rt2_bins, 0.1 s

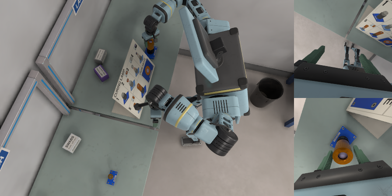R 409 -356 111, 0 1 -100, 83 56 1, 64. L 392 272 399, 0 0 -100, 0 -100 0, 110. Base. Camera 428 682 1521, 0 -40 -92, -100 0 0

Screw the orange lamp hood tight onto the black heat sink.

0 128 128 128 128 127 162 107 128 128 128 128 128 128 0 128 128 128
